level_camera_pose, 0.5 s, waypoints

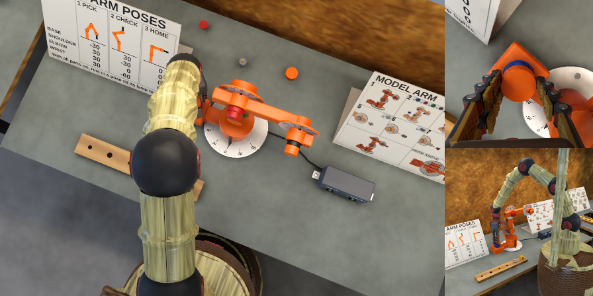R -89 1315 362, 0 100 0, 93 0 37, 49. Base. Camera 1417, 0 99 17, 100 0 0
R478829340500600500593500537049 B500500500

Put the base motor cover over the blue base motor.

R478832340500600500593500537039
